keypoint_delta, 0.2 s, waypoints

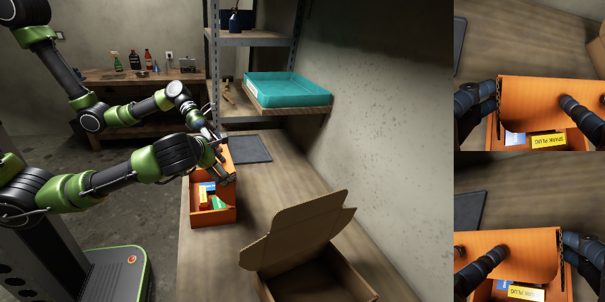R 1 389 501, 55 75 37, 29 25 -92, 61, tips 0 -34 145, 12 43 146, -12 45 147. L -24 391 641, 64 75 -16, 5 -24 -97, 69, tips 0 42 145, 12 -44 146, -12 -43 146. Base. Camera 599, 1 55 84, 100 -1 0

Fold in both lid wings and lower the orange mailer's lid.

R498503501500500497498498506t500498501i500495500m500499500 L498501498499503513501496485t500501500i500504500m500510499 B500500500
